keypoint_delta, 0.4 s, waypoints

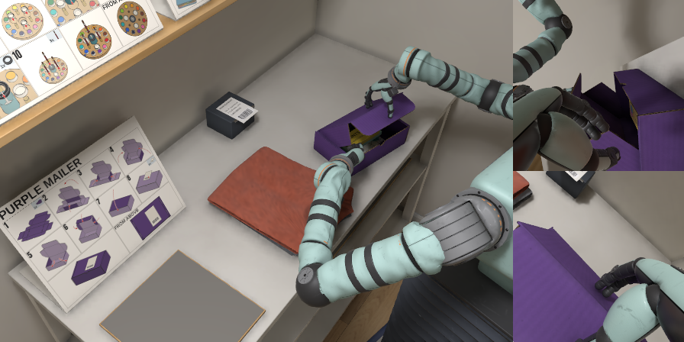R 354 963 1167, 10 99 -13, -60 17 78, 67, tips 12 -1 104, 18 79 105, 3 79 106. L 248 1018 1039, -16 57 81, -88 30 -38, 20, tips 13 -24 104, 18 -56 105, 3 -57 105. Base. Camera 1140, 0 72 69, 100 0 0

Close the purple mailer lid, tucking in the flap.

R500500500498501503503500496t501500500i500500500m500500500 L472486516559538477545532473t499501501i500502500m500502500 B500500500
